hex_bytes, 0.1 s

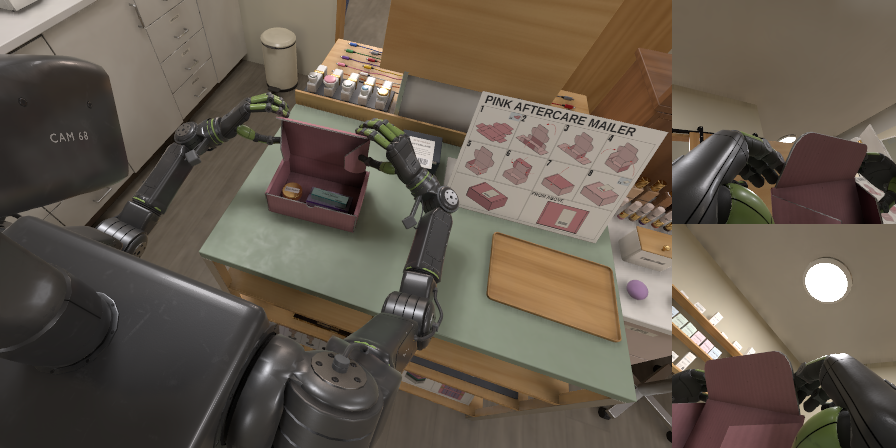R 92 526 566, -79 20 58, -18 -98 10, 61, tips 17 11 126, 20 87 126, 4 88 125, -12 87 122, -27 89 109. L -104 525 615, 96 27 -4, -28 94 -22, 54, tips 15 -15 124, 21 -84 126, 4 -84 125, -12 -88 121, -27 -87 110. Base. Camera 1580, 5 83 55, 100 -5 0

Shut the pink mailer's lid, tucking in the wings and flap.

80E7D58007EB8017CC70680381B7FC8007EA8008007E48008007DC8008017E180080C8318088107EA82E4F880380E801800800800800800800800800800800800800800800800
